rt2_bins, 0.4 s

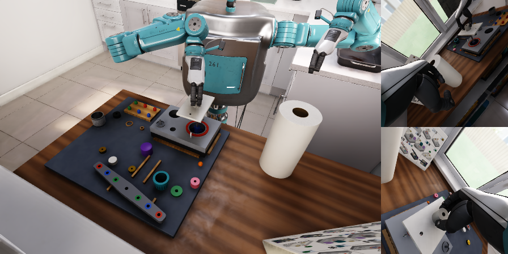R 456 -83 208, 0 -1 -100, 100 6 0, 24, tips 15 27 124, 24 67 125, 5 66 125. L 330 298 280, 0 0 -100, -87 50 0, 12, tips 17 -27 106, 18 -66 108, 7 -43 74. Base. Camera 1066 -28 650, -72 -9 -68, -14 99 2

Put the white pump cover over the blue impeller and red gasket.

0 128 132 115 129 128 122 231 128 128 128 128 128 128 128 128 128 128 128 128 128 128 128 221 128 128 128 128 128 128 128 128 128 128 128 128
